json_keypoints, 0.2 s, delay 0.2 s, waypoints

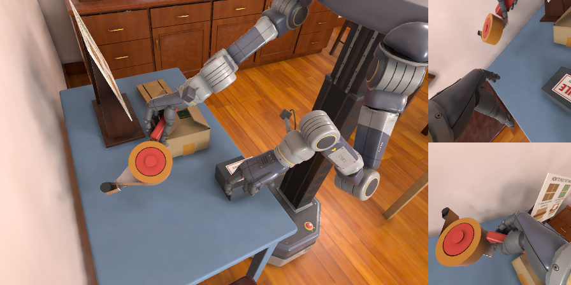R 640 -5 297, 34 16 -93, 67 -74 11, 14, tips 14 27 127, 22 59 126, 5 53 122, -10 40 112, -22 40 101. L 461 215 231, -1 0 -100, -96 30 0, 96, tips 16 13 123, 24 -106 124, 6 -106 125, -10 -40 66, -21 -39 59. Base. Camera 772 525 825, -36 -60 -72, -89 45 7
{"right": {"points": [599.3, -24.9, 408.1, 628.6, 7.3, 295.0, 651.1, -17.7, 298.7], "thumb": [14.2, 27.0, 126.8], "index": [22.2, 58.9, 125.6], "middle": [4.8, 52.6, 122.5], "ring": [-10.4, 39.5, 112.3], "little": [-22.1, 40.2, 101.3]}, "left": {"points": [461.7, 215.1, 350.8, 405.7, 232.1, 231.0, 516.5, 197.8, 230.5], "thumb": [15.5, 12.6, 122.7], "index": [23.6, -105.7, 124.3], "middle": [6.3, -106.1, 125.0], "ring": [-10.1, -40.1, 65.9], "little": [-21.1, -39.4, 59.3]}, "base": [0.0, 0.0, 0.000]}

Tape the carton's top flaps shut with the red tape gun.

{"right": {"points": [585.7, -78.1, 456.1, 619.6, -61.5, 341.7, 636.6, -73.2, 347.0], "thumb": [12.4, 49.0, 121.6], "index": [20.5, 46.2, 121.1], "middle": [4.7, 44.4, 116.4], "ring": [-9.1, 33.0, 107.2], "little": [-18.1, 34.4, 96.9]}, "left": {"points": [464.4, 117.6, 348.8, 410.1, 138.1, 228.8, 518.4, 96.6, 228.8], "thumb": [15.5, 12.5, 122.7], "index": [23.6, -105.5, 124.4], "middle": [6.2, -106.1, 124.9], "ring": [-10.2, -40.1, 65.8], "little": [-20.9, -39.4, 57.7]}, "base": [0.5, -0.3, 0.000]}
